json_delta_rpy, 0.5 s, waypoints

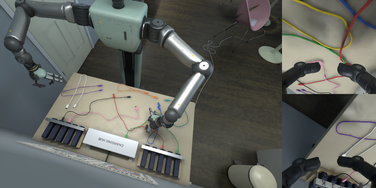R 467 -436 139, 19 16 -97, -65 76 0, 25, tips 0 -23 129, 23 103 129, 0 20 130, -23 103 129. L 513 326 60, -8 -42 -90, 100 -8 -5, 25, tips 0 22 129, 23 -103 129, 0 -21 130, -23 -103 129. Base. Camera 768 305 966, -46 -8 -89, -26 96 5

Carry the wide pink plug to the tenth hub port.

{"right": {"position": {"x": -0.4, "y": -0.2, "z": 0.0}, "rotation": {"roll": 0.1, "pitch": 0.0, "yaw": 0.0}, "thumb": {"thumb_x": 0.0, "thumb_y": -0.1, "thumb_z": 0.2}, "index": {"index_x": 0.0, "index_y": 0.4, "index_z": -0.4}, "middle": {"middle_x": 0.0, "middle_y": -0.1, "middle_z": 0.1}, "ring": {"ring_x": 0.0, "ring_y": 0.1, "ring_z": -0.4}}, "left": {"position": {"x": -58.6, "y": -67.3, "z": -2.7}, "rotation": {"roll": 0.5, "pitch": 0.5, "yaw": -43.9}, "thumb": {"thumb_x": 0.0, "thumb_y": 0.7, "thumb_z": 0.0}, "index": {"index_x": 0.0, "index_y": -0.1, "index_z": 0.2}, "middle": {"middle_x": 0.0, "middle_y": -0.1, "middle_z": -0.1}, "ring": {"ring_x": 0.0, "ring_y": -0.1, "ring_z": -0.1}}, "base": {"forward": 0.3, "left": 0.0, "turn_left": 0.0}}
